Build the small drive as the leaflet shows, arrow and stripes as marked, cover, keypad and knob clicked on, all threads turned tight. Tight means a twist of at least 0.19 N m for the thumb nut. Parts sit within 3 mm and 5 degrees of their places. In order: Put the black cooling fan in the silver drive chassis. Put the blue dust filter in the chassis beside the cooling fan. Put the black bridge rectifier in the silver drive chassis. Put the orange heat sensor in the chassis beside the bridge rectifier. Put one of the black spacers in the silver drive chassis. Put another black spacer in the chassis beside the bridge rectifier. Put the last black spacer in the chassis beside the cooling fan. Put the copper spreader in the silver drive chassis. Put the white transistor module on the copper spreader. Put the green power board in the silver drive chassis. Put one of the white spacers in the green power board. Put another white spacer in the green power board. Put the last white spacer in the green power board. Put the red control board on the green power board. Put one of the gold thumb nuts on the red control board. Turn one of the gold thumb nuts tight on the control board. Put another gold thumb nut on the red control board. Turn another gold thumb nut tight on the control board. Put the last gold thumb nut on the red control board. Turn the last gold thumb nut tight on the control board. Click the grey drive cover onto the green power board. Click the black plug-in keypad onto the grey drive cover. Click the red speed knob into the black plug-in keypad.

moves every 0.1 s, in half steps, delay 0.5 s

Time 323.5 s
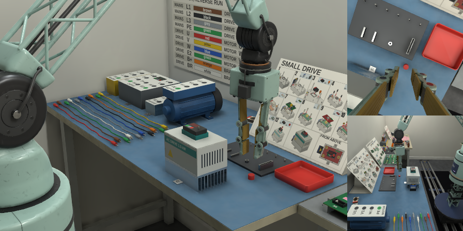C520 R554661612498600499575501434036e510476572

hold
hold
R500514497
R500526497
R502532499
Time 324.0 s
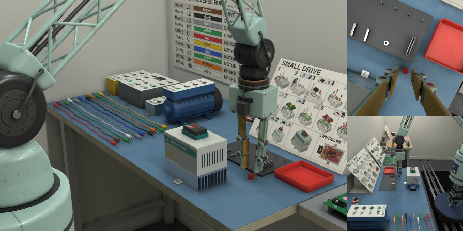C520 R554671612500600500576500435036e513482575

R500528500
R500520500
R500510500
R500502500
R500500500500500500475
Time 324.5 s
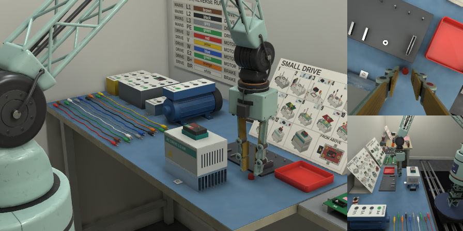C520 R554674612500600500576500435036e514484576

hold
hold
hold
hold
hold
hold
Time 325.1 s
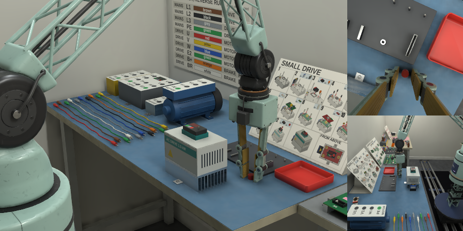C520 R554678612500600500576500435036e516487578

hold
hold
hold
R500498500
hold
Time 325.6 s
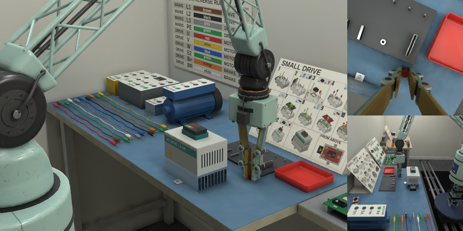C520 R554678612500600500576500435019e516487578

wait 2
R500460500
R500418500
R496398498500500500500
R493406501
R476406502
R456402503
R431404504
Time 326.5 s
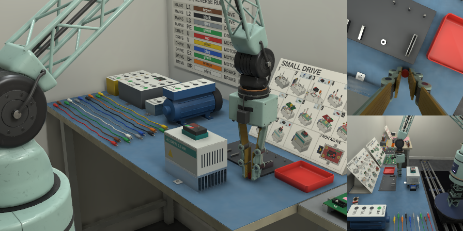C520 R555675612500600500576500435019e514485576

R410408504
R397424504
R394444504
R406474505
R421498505
